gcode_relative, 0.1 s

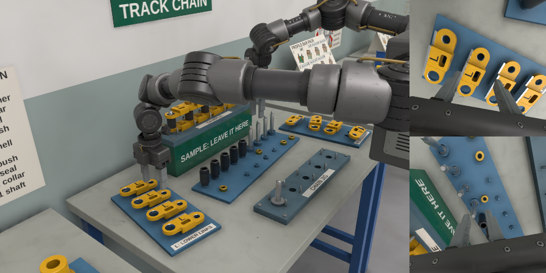R 632 -95 167, -1 0 -100, -99 14 0, 29. L 661 381 90, 1 0 -100, -100 -7 -1, 62. Base. Camera -113 947 667, 64 -65 -42, -73 -68 -4

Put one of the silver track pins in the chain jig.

T1 G91 G1 X4.0 Y3.4 Z-4.7 A0.3 B0.3 C2.1 S28.5
T2 G91 G1 X1.2 Y5.3 Z-5.6 A0.1 B0.1 C-2.4 S62.4
